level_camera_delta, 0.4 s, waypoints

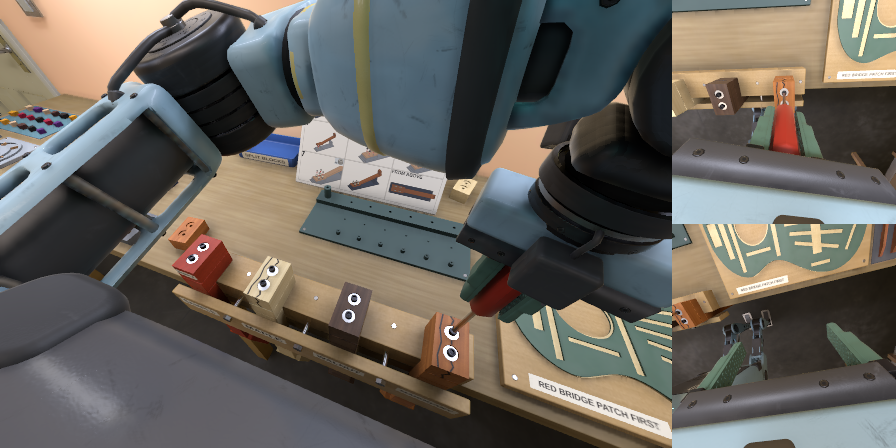R 403 144 -38, 0 100 0, 94 0 -34, 110. L 153 229 107, -1 100 1, 81 1 -58, 26. Base. Head 20 48. Camera 446, 0 74 67, 100 0 0

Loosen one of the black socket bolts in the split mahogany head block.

R500499500500500500500 L500499501499594500474 B500500500 E500500
